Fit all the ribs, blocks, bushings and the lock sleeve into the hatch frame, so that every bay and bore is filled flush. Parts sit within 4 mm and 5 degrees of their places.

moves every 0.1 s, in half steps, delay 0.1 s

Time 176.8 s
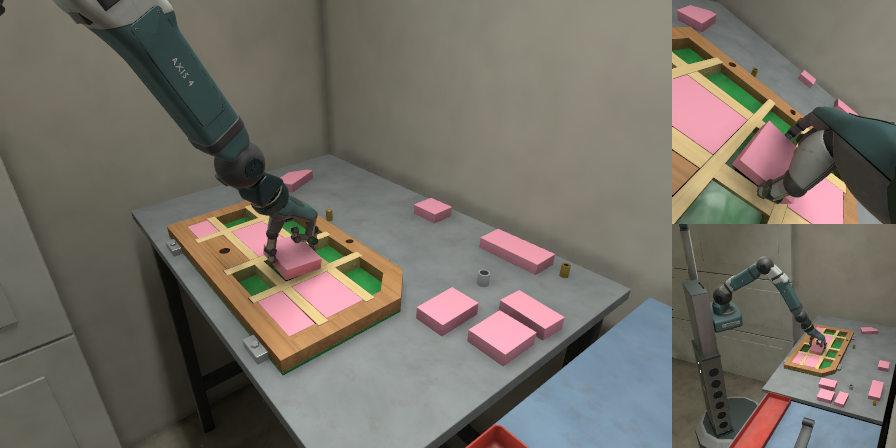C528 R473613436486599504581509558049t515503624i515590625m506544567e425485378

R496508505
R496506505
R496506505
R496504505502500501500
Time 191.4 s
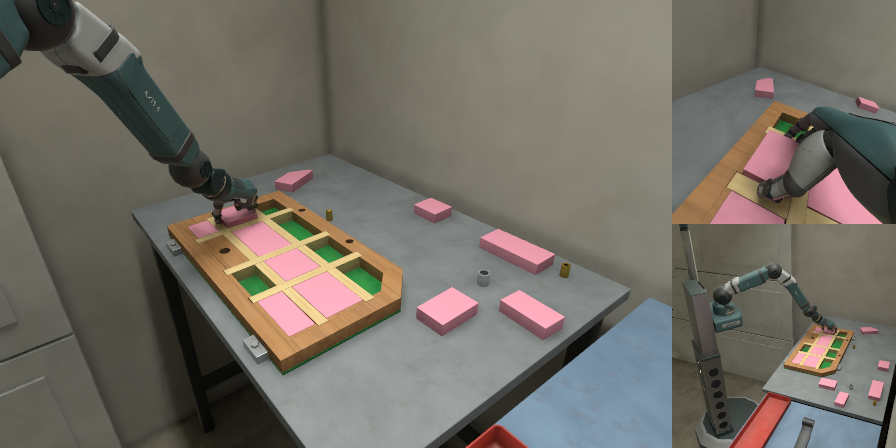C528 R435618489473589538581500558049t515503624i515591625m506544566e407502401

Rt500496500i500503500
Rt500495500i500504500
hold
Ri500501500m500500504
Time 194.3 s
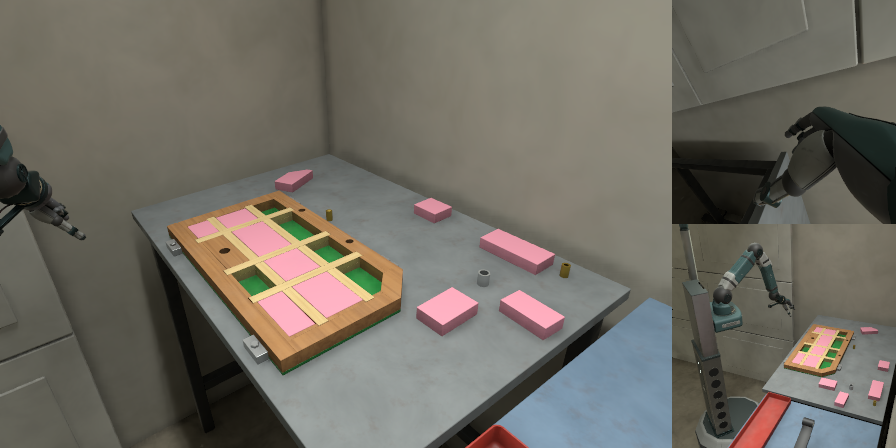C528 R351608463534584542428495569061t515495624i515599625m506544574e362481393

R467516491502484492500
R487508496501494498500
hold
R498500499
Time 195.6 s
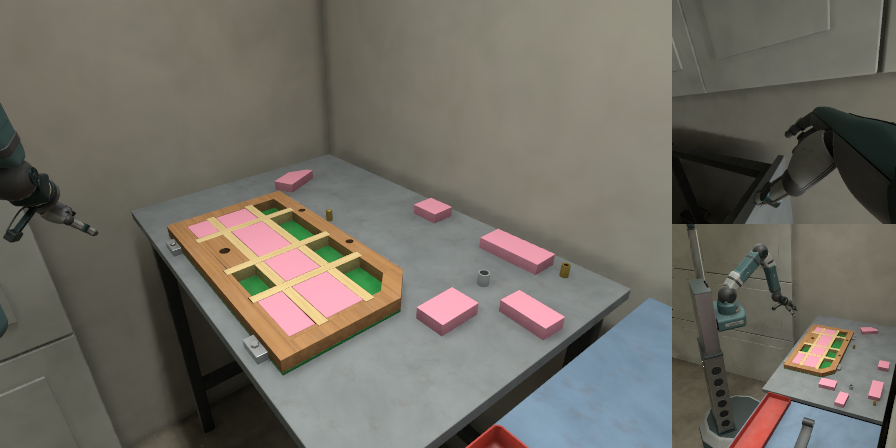C528 R358611472539580545425500566061t515495624i515599625m506544574e364483402

R502500501 B542497435
R504500502 B545497429
B548497427
B550496424
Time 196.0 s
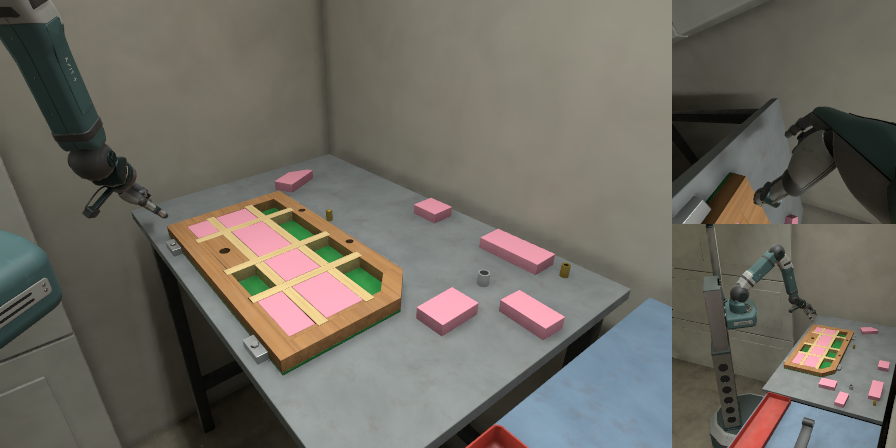C528 R393611491548580536440500580061t515495624i515599625m506544574e385483420

B550496423
B549496425
B547497429
B544497433
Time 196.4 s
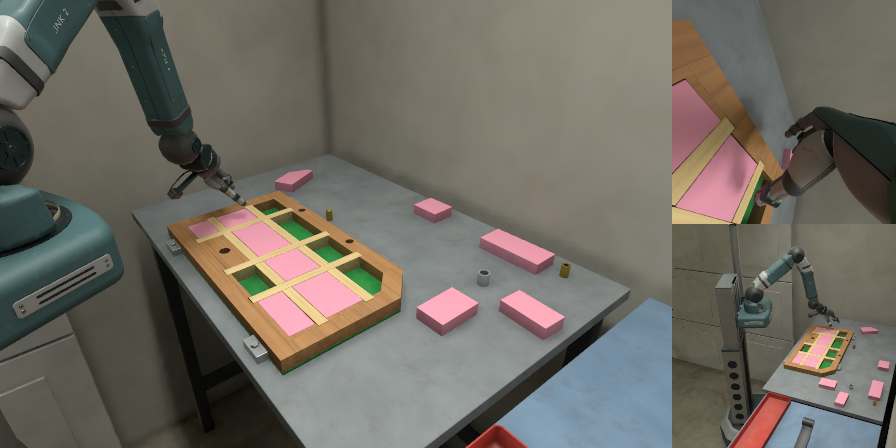C528 R438611503555580524460500592061t515495624i515599625m506544574e413483436

B540497438
B535498445
B529498456
R496498498 B523499466
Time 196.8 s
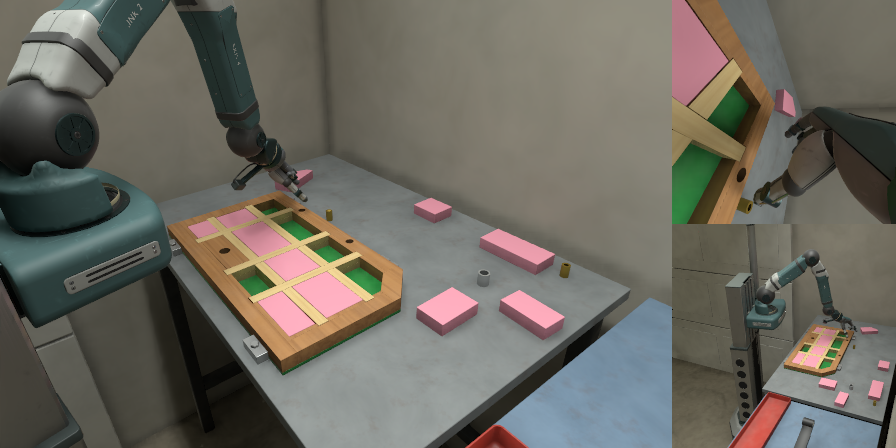C528 R474611506558580514477500597061t515495624i515599625m506544574e439483445

B516499477
B508499488
R498498499
hold
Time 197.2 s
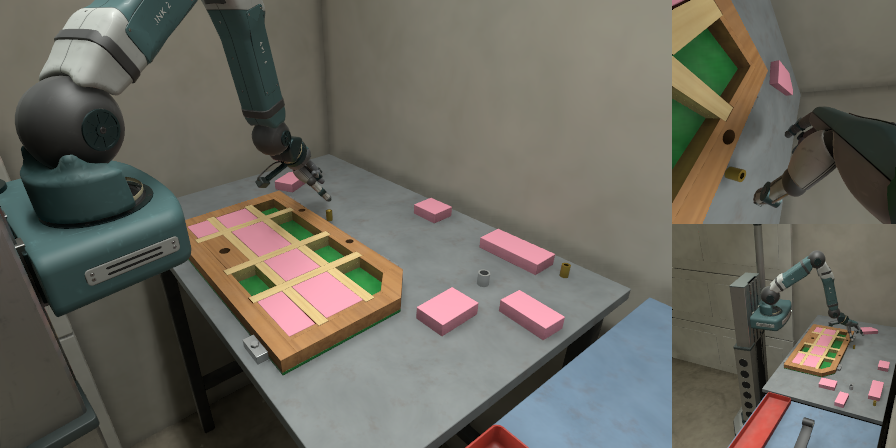C528 R486611505559580510483500599061t515495624i515599625m506544574e449483447

hold
R502502501
hold
hold
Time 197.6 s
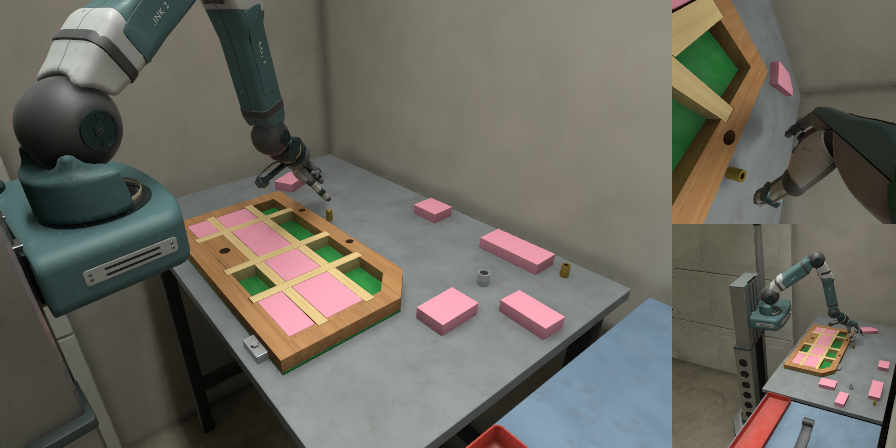C528 R486611505559580510483500599061t515495624i515599625m506544574e449483447

hold
R497500505 B500500500
R491500514500498500500
R479500534500492500500
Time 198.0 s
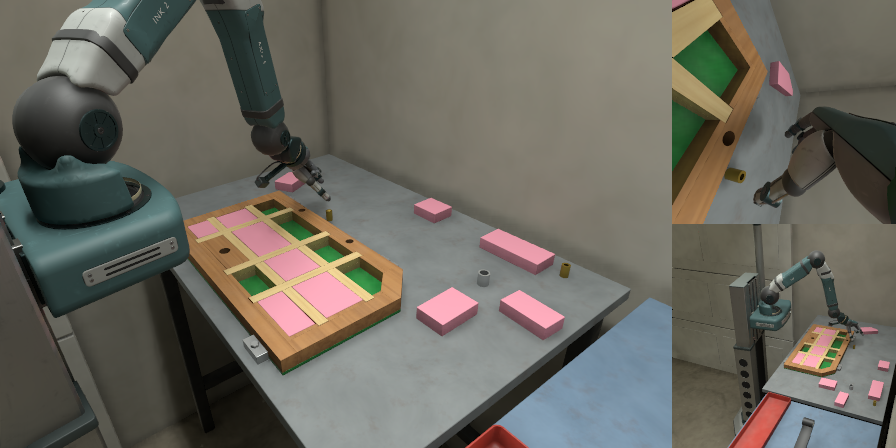C528 R485611506559580511483500598061t515495624i515599625m506544574e449483447

R467500555500488500500
R455500576500486500500
R444500593500482500500
R439500600500482500500
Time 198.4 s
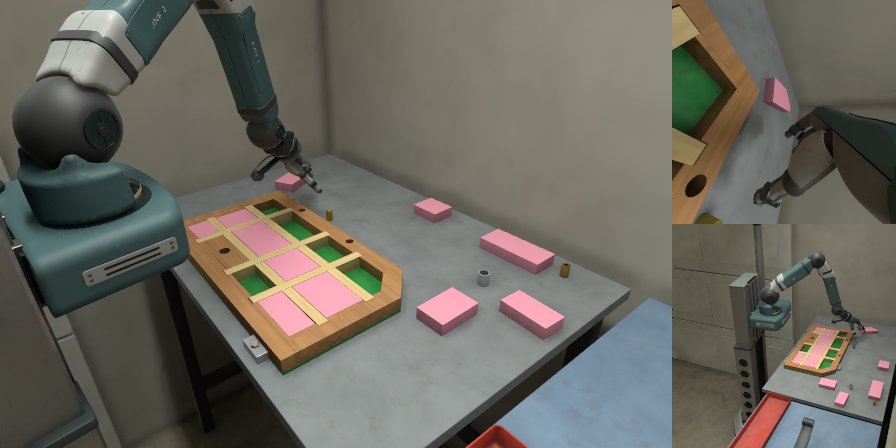C528 R478611520558580516473500596061t515495624i515599625m506544574e445485451

R437500600500484500500
R441502596500484500500
R445508587500486500500
R456520565502490501500
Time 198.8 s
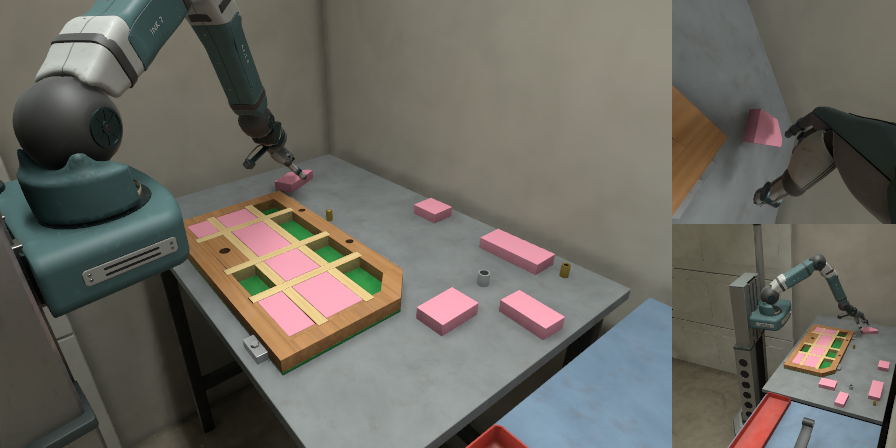C528 R466612541556580522462501592061t515495624i515599625m506544574e438492458

R470526543502494501500
R483518521
R492506507
hold
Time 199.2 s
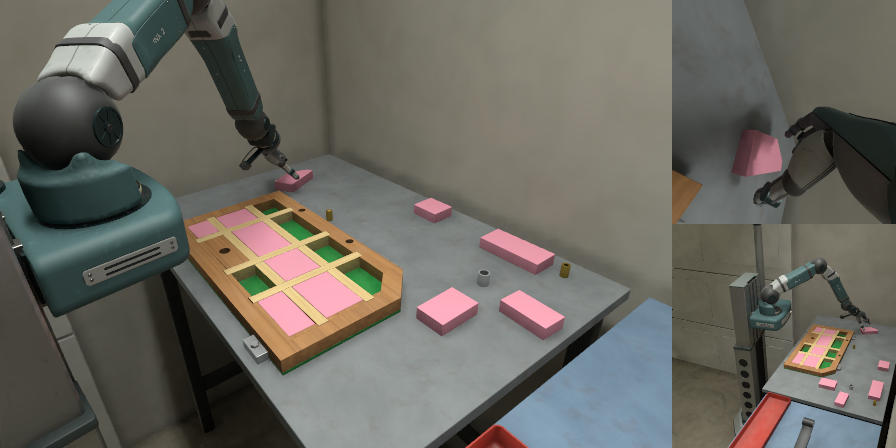C528 R460616549554580525458500591061t515495624i515599625m506544574e435499462

hold
hold
R500506500
R498512499
R498522499
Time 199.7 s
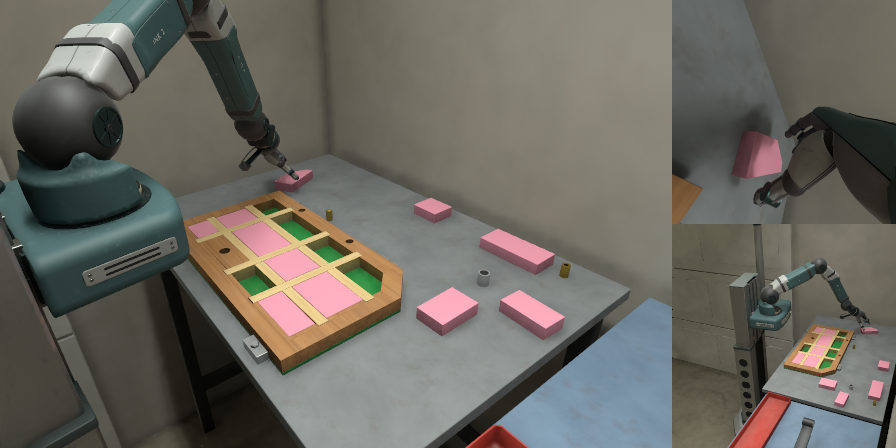C528 R460616549554580525458500591061t515495624i515599625m506544574e435499463

R497530501
R499528502
R500520500
R499512497
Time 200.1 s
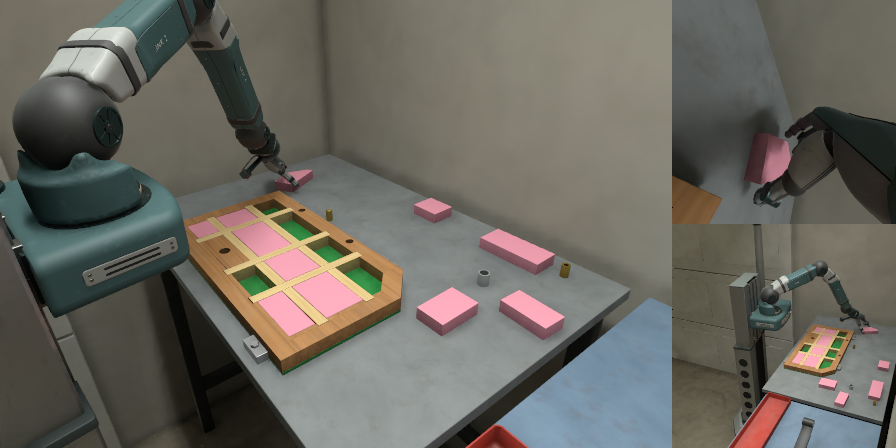C528 R460622550554580525458500591061t515495624i515599625m506544574e435504464

hold
R500500500
Rt500507500i500494500
hold
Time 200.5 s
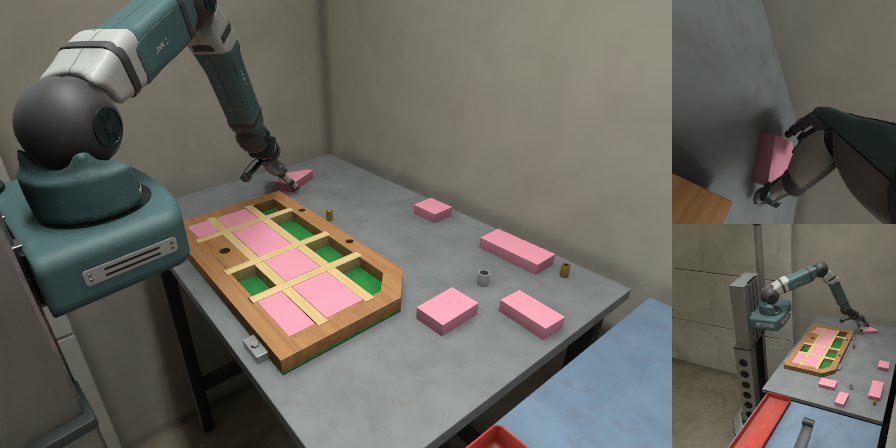C528 R460623549554580525458500591060t515496624i515598625m506544574e435505465

Rt500507500i500495500
Rt500507500i500495500
Rt500507500i500494500
Rt500507500i500494500
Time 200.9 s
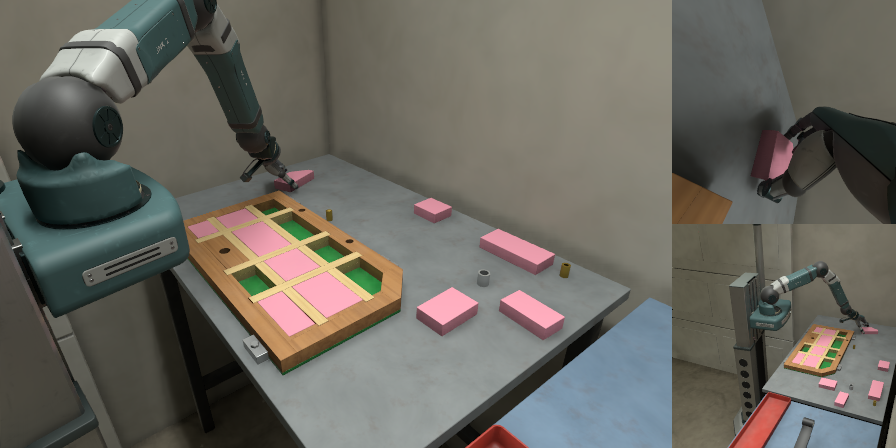C528 R460623549554580525458500591047t515505624i515590625m506544574e435505465

Rt500506500i500494500
Rt500505500i500494500
Rt500502500i500497500
Rt500505500i500495500m500500497
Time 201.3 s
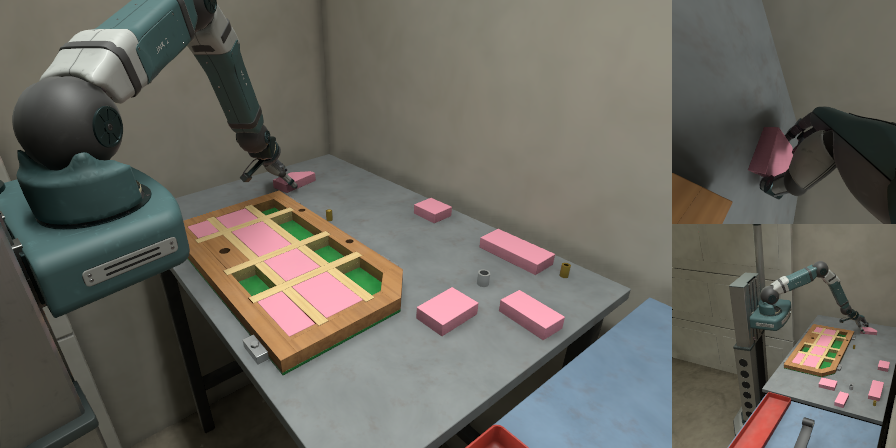C528 R460623549554580525458500591040t515509624i515586625m506544574e435505465

hold
Rt500506500i501494500m500500497
Rm500500497
Rm500500497
Ri500494500m500500497
R500500500499500502500
R502498501498508508500m500500498
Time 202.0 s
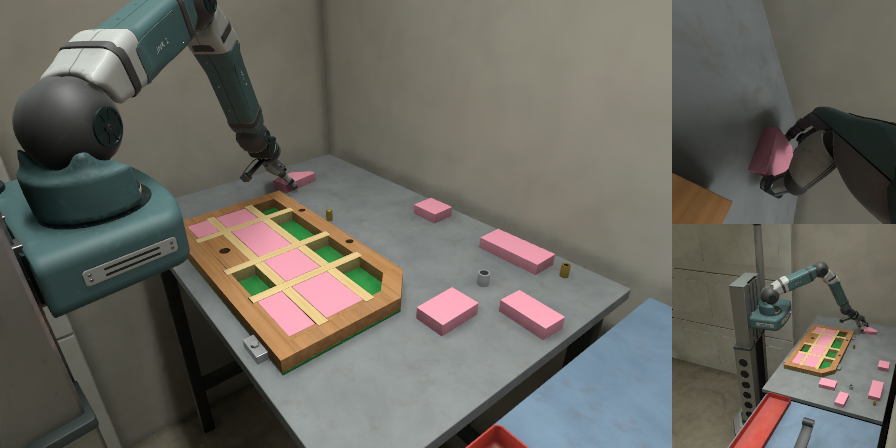C528 R460623549554580525458500591039t515510624i515585625m506544568e435505465

R502498501499516517500
R504498502498520523500
R503498504497522525500
R503498504497522525500
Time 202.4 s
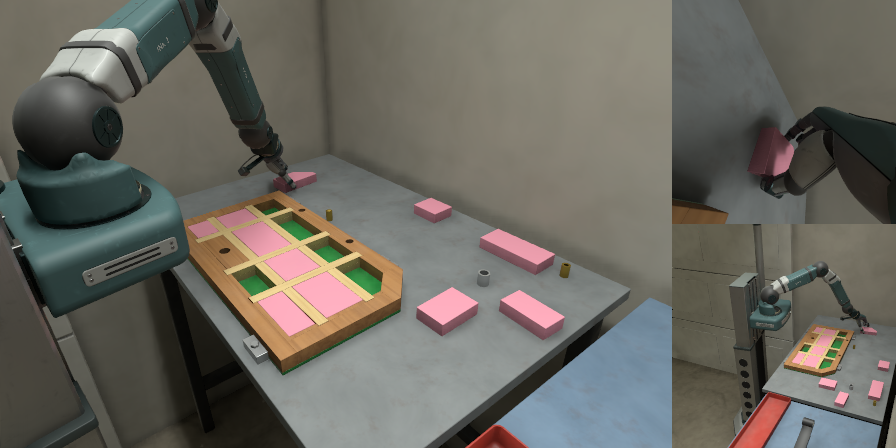C528 R460623549545587518470497595039t515510624i515585625m507544567e436504464

R504498502498524523500
R504498502498524523500
R505498503496524522500
R505498503496526522500
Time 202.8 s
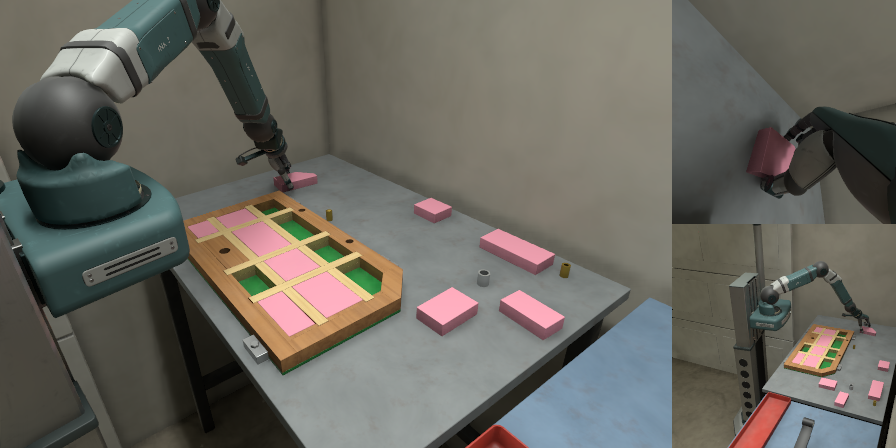C528 R460623550531595509488495599039t515510624i515585625m507544567e437504464

R504498502498526523500
R504498500498526523500
R504498500497526521500
R504498502498524519500
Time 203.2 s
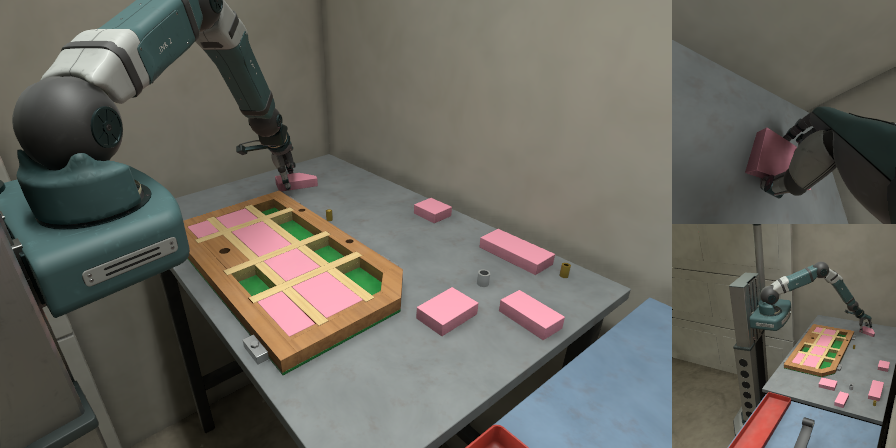C528 R460623550515599502509497600039t515510624i515585625m507544567e438505464

R502500501497520516500
R502500501497512510500
hold
hold
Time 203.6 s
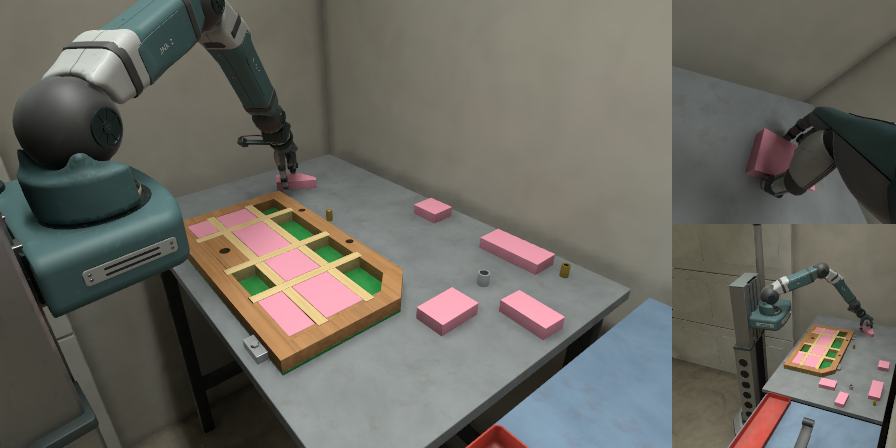C528 R461623550505600499521500598039t515510624i515584625m507544567e439505464

R501500498500500500500
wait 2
Rt501504500i500496500
Rt500501500i500499500
Rt500499500i500501500
Rt499497500i500503500
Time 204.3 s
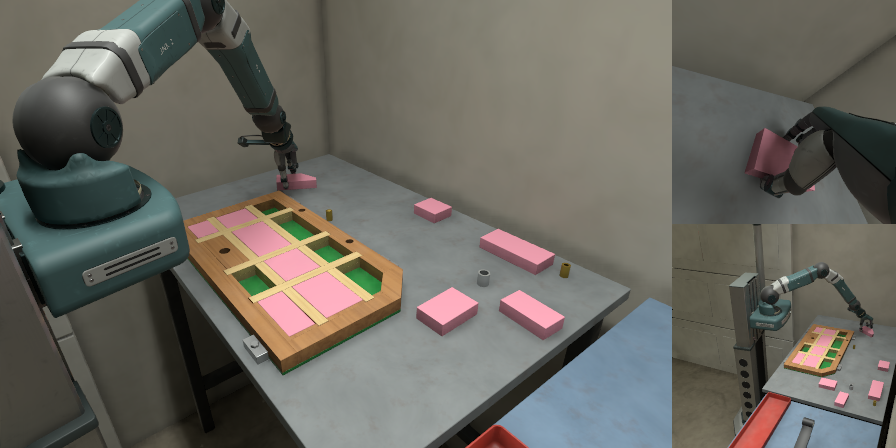C528 R461623550505600499521500598039t515510624i515585625m507544567e439505464

Rt500496500i500504500
hold
Ri500501500m500500503
Rm500500505
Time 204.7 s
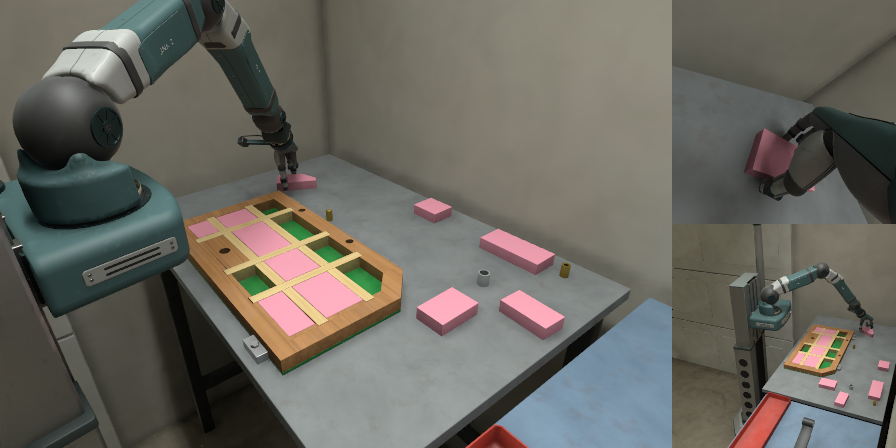C528 R461623550505600499521500598045t515506624i515589625m507544567e439505464

Rt500499500m500500506
hold
Rm500500503
R502500501501492494500
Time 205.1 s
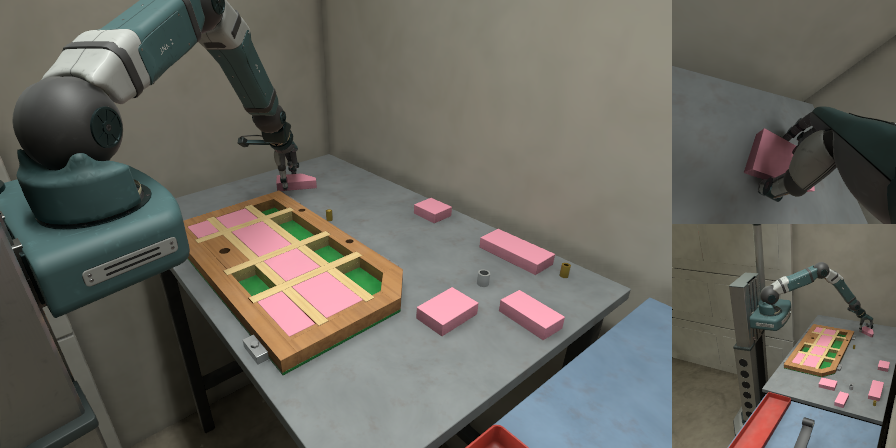C528 R461623550505600499521500598046t515505624i515589625m506544573e439505464

R504500500500484487500
R506500501499480484500
R508498502500478482500t500499500i500501500
R508500502499476479500
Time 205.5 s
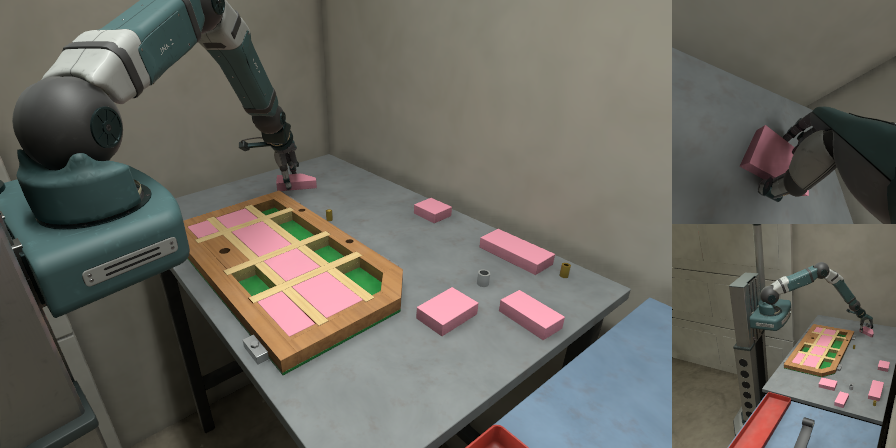C528 R462623550515599500509499600046t515505624i515589625m506544574e439505464

R506500501499476479500
R506498501500480482500
R506498501498482486500
R504500500500490491500
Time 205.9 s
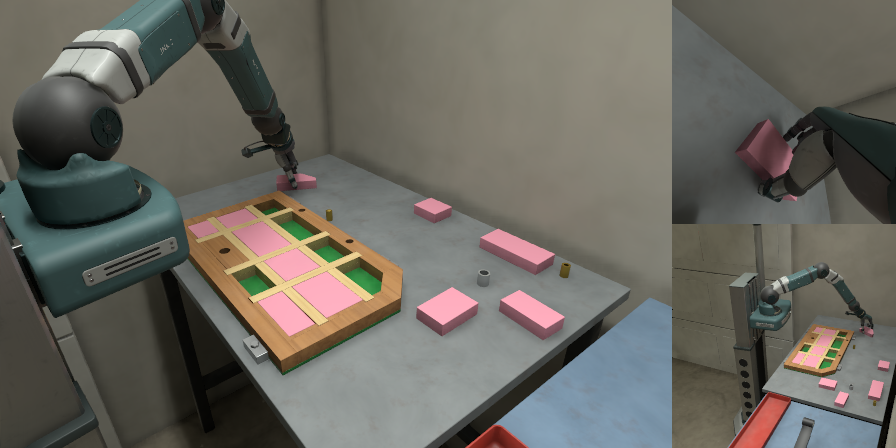C528 R464622550529596503492500600047t515505624i515589625m506544574e439505464

hold
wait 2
Rt500505500i500494500
hold
Rt500505500
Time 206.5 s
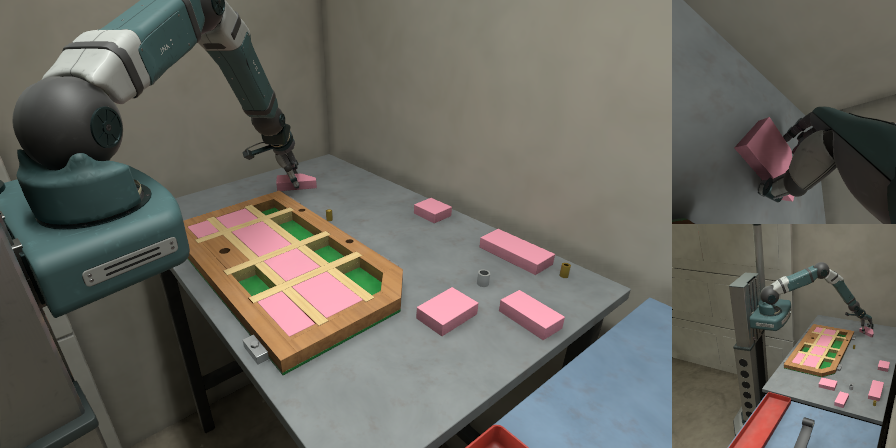C528 R464623551531595504489500599045t515505624i515588625m506544574e439506464

Rt500504500i500495500
Rt500504500i500495500
Rt500504500i500495500
Rt500502500i500498500
Rt501505500i501495500m500500497
hold
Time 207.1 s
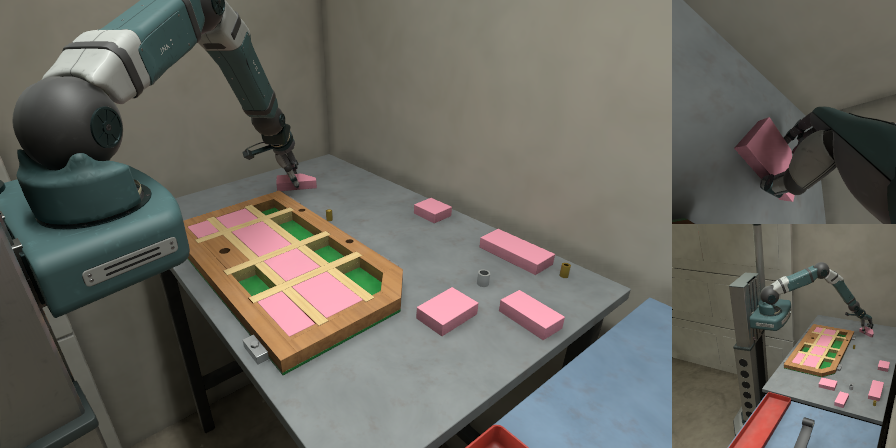C528 R464623551531595504489500599037t515511624i515581625m506544574e439506464

Rt500506500m500500497
Ri500495500m500500497
Rm500500497
Rm500500497
R500494500
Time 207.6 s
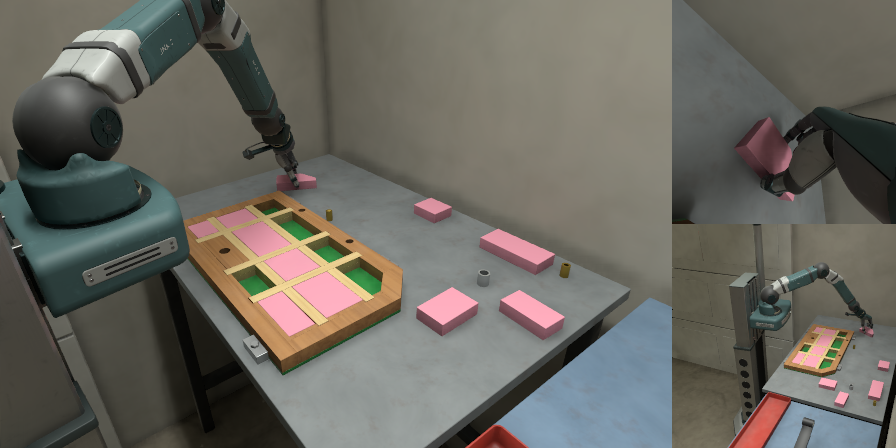C528 R464623551531595504489500599036t515511624i515581626m507544569e439505464

R500482500m500500498
R502462496
R503434488
R512426466497504501500
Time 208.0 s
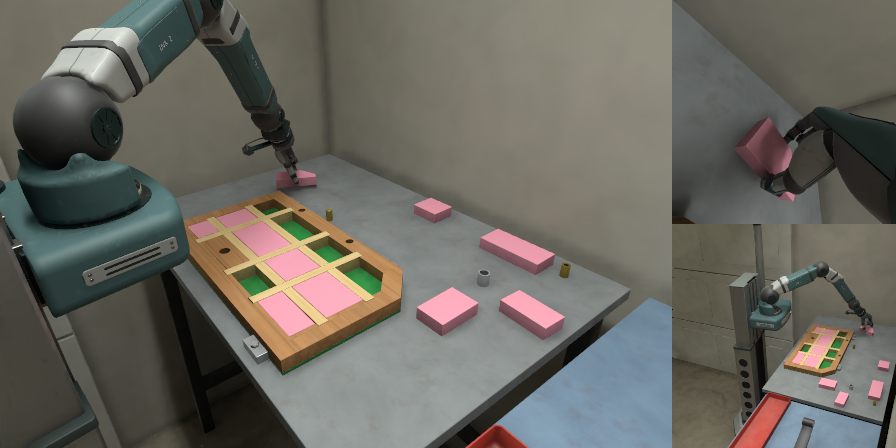C528 R465618550531595504489500599036t515511625i515581626m507544567e439502463

R524434436496510503500
R535456408496514505500
R542480389496518505500
R546496380496520505500
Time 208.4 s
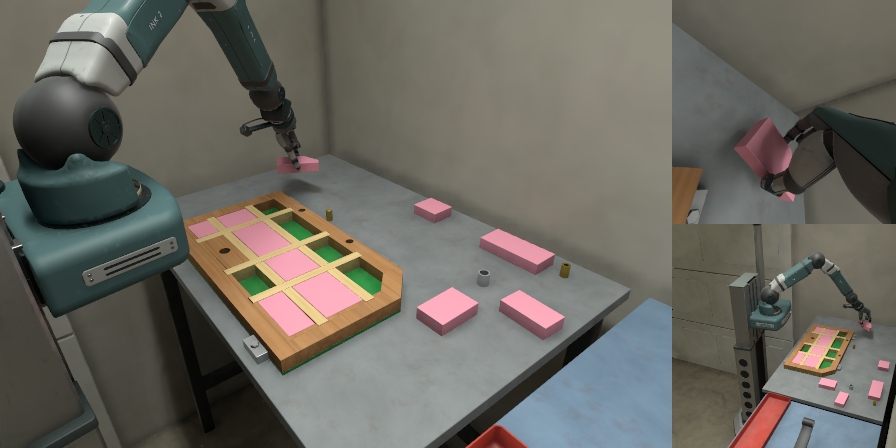C528 R469605537530596500495501600036t515511625i515581626m507544567e440487454

R548502377496522505500
R550502373496524505500
R550500373495526506500
R550500373495526506500
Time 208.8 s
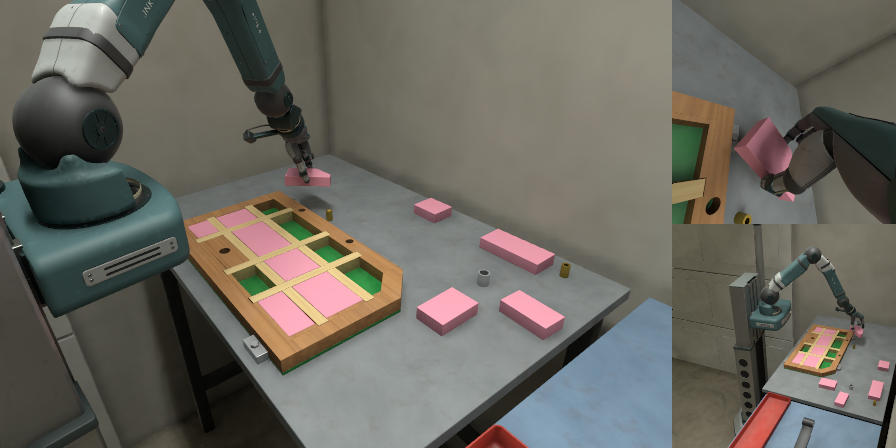C528 R478604511526597494511503599036t515511625i515581626m507544567e444477443

R551502374496528505500
R551502374497530505500
R552502372497532505500
R552500372497534505500
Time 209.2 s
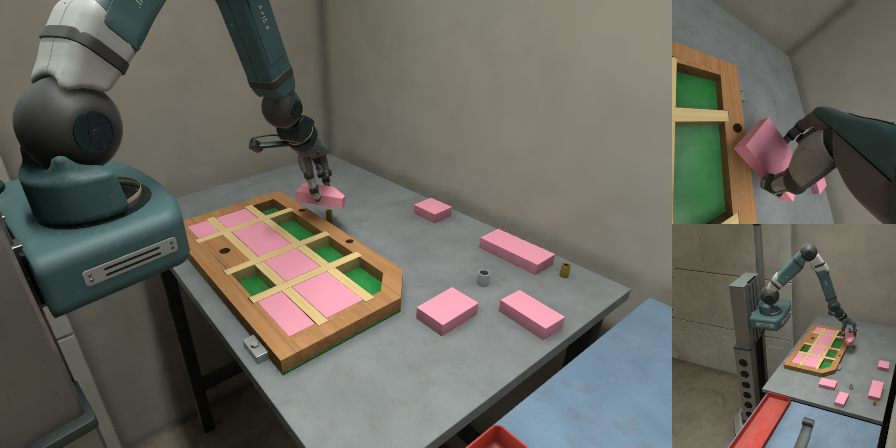C528 R487604484519597487532506595036t515511625i515581626m507544567e450470432

R552500372497536505500
R551502369497536507500
R553500370497538505500
R553502370497540505500
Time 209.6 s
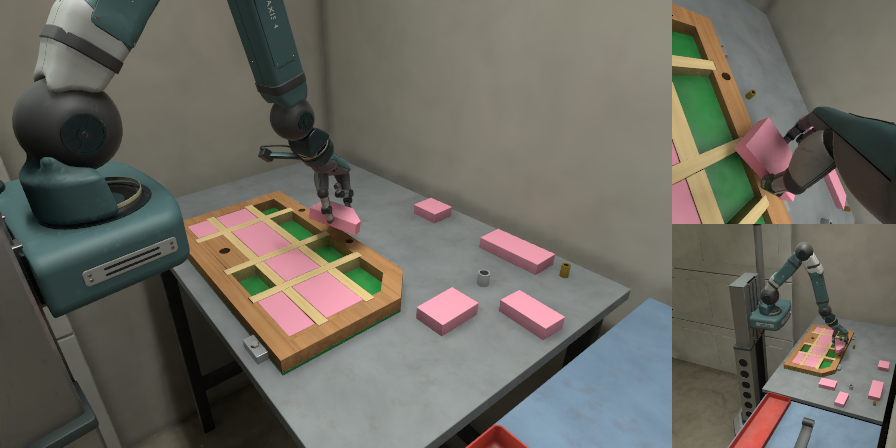C528 R497604457511598482555509583036t515511625i515581626m507544567e456467421

R551504374497540505500
R544512390498536504500
R532524418499526502500
R521526446499516502500
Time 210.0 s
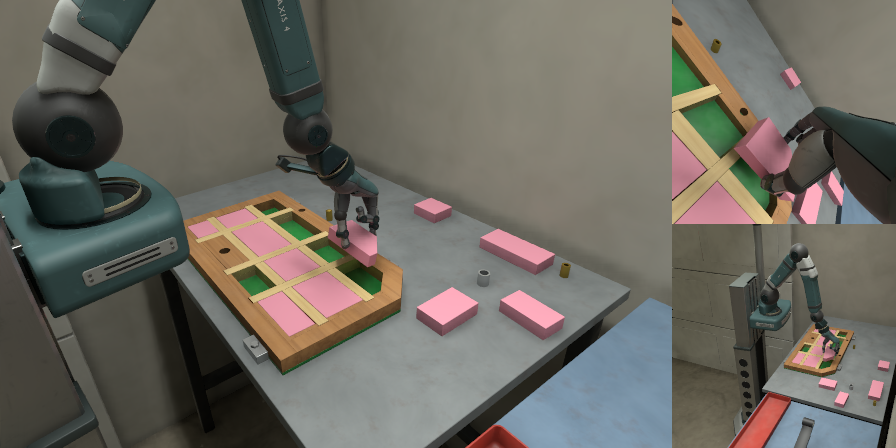C528 R506605432501598480575512565036t515511625i515581626m507544567e462466409

R513516473
hold
R503500495
hold
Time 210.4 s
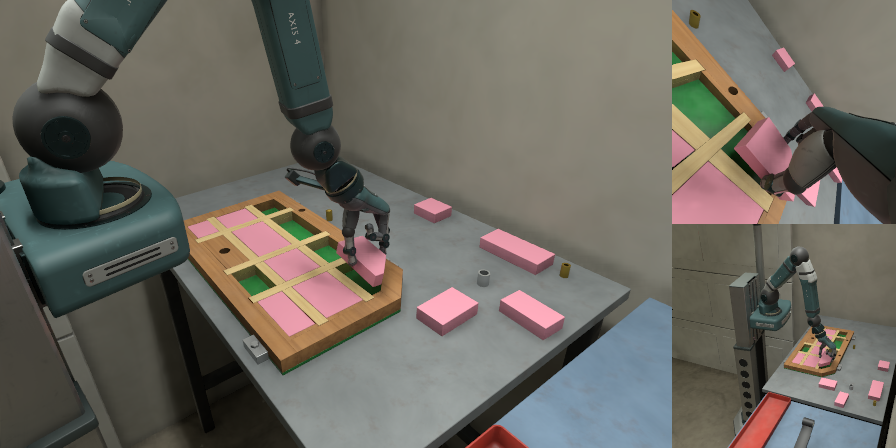C528 R508609425499598480580513559036t515511625i515581626m507544567e466468407

R501500498500500500500
hold
R500504500
R500512500
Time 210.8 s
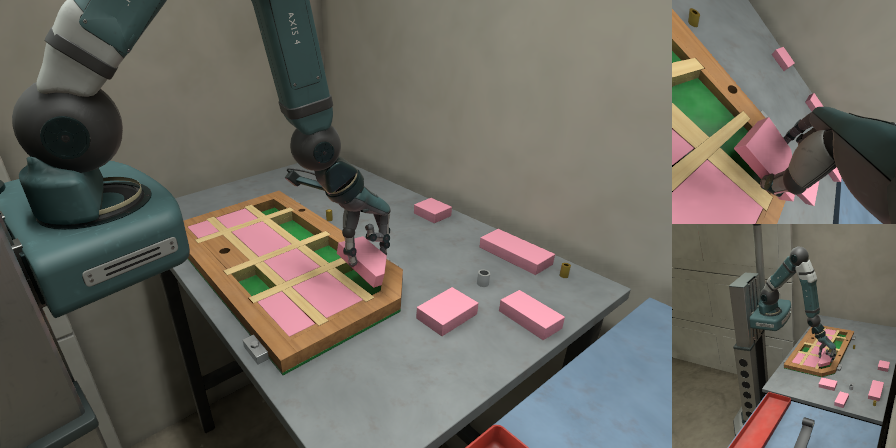C528 R508609425499598479580513559036t515511625i515581626m507544567e466468407

R500518500
R497518501
R494516504
R494514504
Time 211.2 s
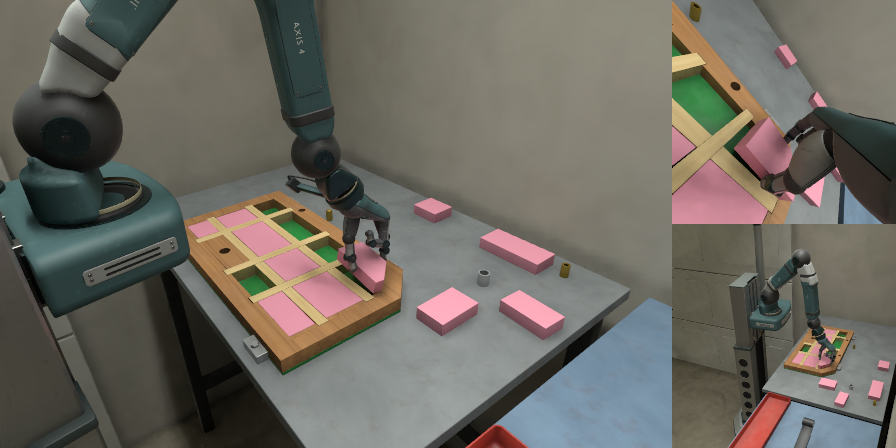C528 R508612425499598480580513559036t515511625i515581626m507544567e469470408

R496510503502502501500
R496506503
R496504503
R496504505
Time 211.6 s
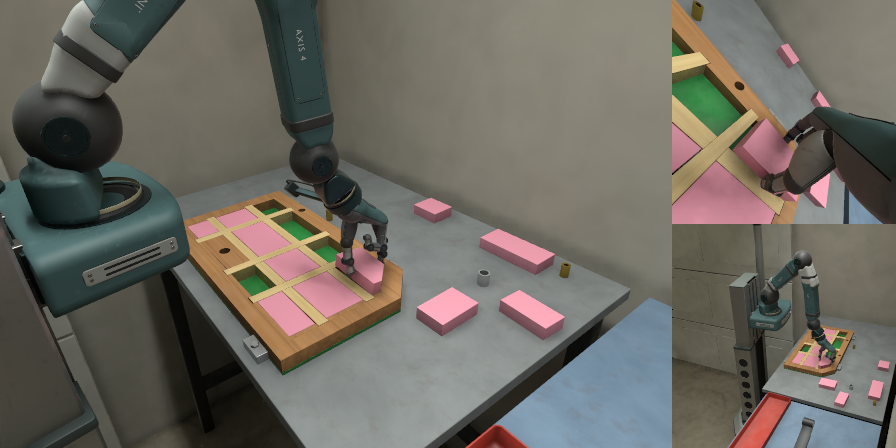C528 R507614426498598480580513558036t515511625i515581626m507544567e470472409

R497504507
R497502507502500501500
R501502507
R506502505
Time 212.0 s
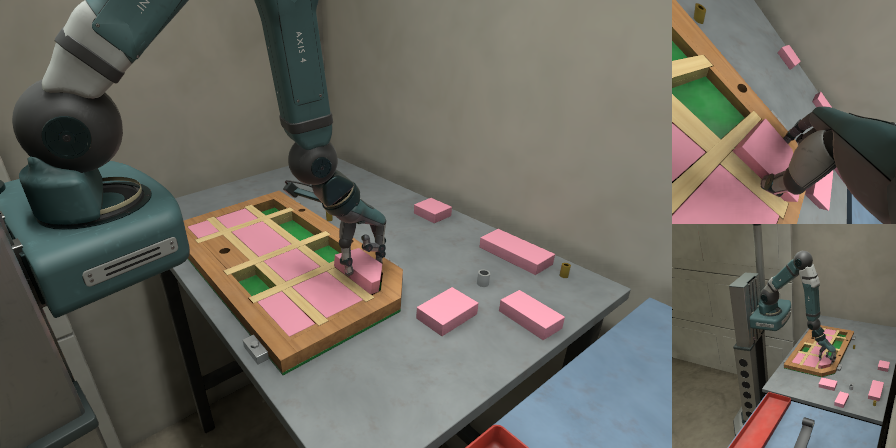C528 R506615427498598481580513558036t515511624i515581626m507544567e471473410

R507504503502500496500t502505500
R503506499503500490500
R499506497503498488500
R499504497503500488500
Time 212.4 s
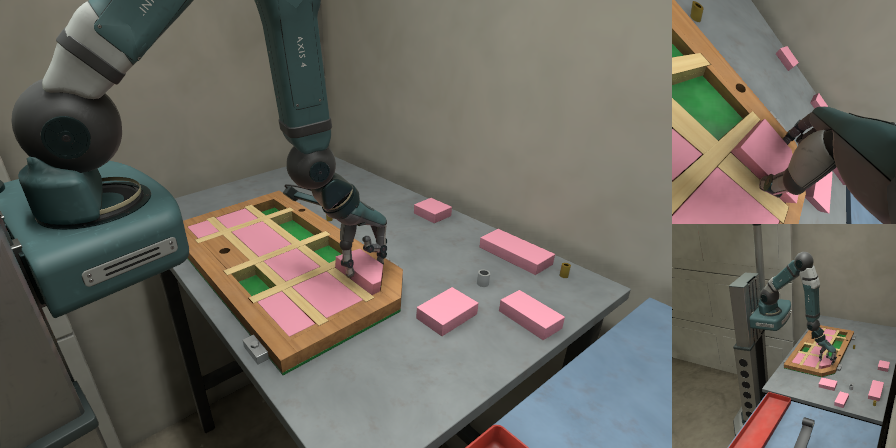C528 R507616427502598483580508559037t516510625i515580626m507544567e472474411

R497504496504500491500
R495506496504500491500
Rt500507500
R498502499501500498500
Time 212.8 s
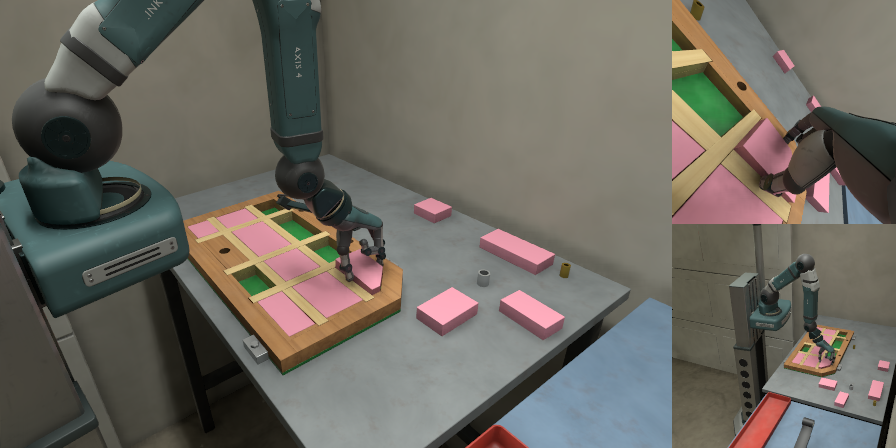C528 R507617427509598485581501559036t516510625i515580626m507544567e474476411

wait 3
Rt500503500i500497500
Rt500499500i500499500
Rt500498500i500502500
Rt500497500i500504500
hold
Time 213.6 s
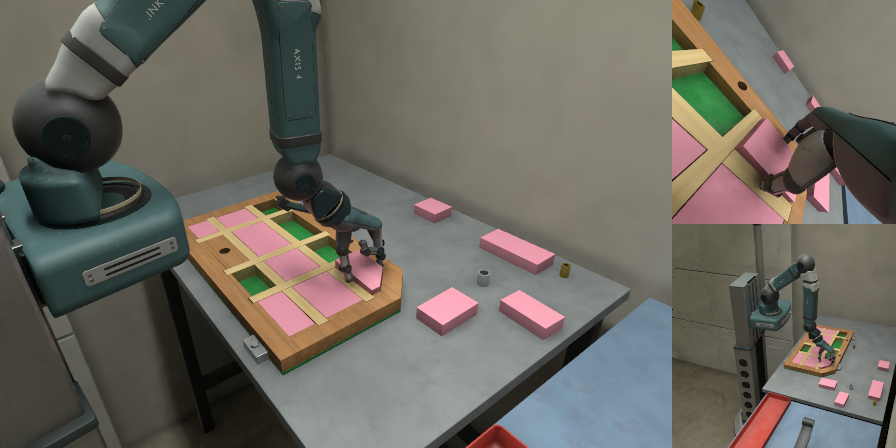C528 R507617427510598485581501559038t516509625i515581626m507544567e474477412

hold
hold
hold
R501498498
